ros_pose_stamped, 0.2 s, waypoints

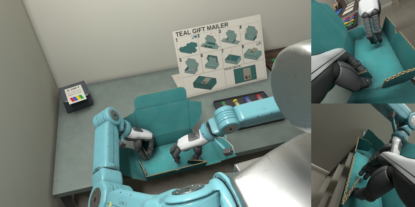R 416 124 879, 4 12 -99, 29 95 12, 33, tips 14 23 124, 21 71 125, 4 71 125. L 485 251 867, -24 0 -97, -30 95 8, 0, tips 17 -38 125, 22 -51 125, 4 -51 123. Base. Camera -122 323 1666, 73 -15 -67, -27 -96 -7
right_pose: {position: {x: 0.4159, y: 0.1243, z: 0.8788}, orientation: {x: 0.149, y: 0.987, z: 0.061, w: 0.012}}
right_gripper: {position: 0.0332}
right_thumb: {thumb_x: 0.0144, thumb_y: 0.0232, thumb_z: 0.1240}
right_index: {index_x: 0.0215, index_y: 0.0714, index_z: 0.1252}
right_middle: {middle_x: 0.0039, middle_y: 0.0714, middle_z: 0.1253}
left_pose: {position: {x: 0.4849, y: 0.2512, z: 0.8674}, orientation: {x: 0.156, y: -0.980, z: -0.021, w: 0.122}}
left_gripper: {position: 0.0000}
left_thumb: {thumb_x: 0.0166, thumb_y: -0.0384, thumb_z: 0.1247}
left_index: {index_x: 0.0219, index_y: -0.0505, index_z: 0.1251}
left_middle: {middle_x: 0.0041, middle_y: -0.0512, middle_z: 0.1228}
base: {forward: 0.0000, left: 0.0000, turn_left: 0.000}

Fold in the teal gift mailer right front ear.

right_pose: {position: {x: 0.4109, y: 0.1309, z: 0.8768}, orientation: {x: 0.147, y: 0.987, z: 0.061, w: 0.011}}
right_gripper: {position: 0.0331}
right_thumb: {thumb_x: 0.0155, thumb_y: 0.0231, thumb_z: 0.1250}
right_index: {index_x: 0.0214, index_y: 0.0718, index_z: 0.1252}
right_middle: {middle_x: 0.0039, middle_y: 0.0715, middle_z: 0.1253}
left_pose: {position: {x: 0.4839, y: 0.2536, z: 0.8533}, orientation: {x: 0.157, y: -0.978, z: -0.031, w: 0.137}}
left_gripper: {position: 0.0006}
left_thumb: {thumb_x: 0.0172, thumb_y: -0.0581, thumb_z: 0.1174}
left_index: {index_x: 0.0203, index_y: -0.0391, index_z: 0.1207}
left_middle: {middle_x: 0.0040, middle_y: -0.0480, middle_z: 0.1229}
base: {forward: -0.0002, left: -0.0003, turn_left: 0.000}
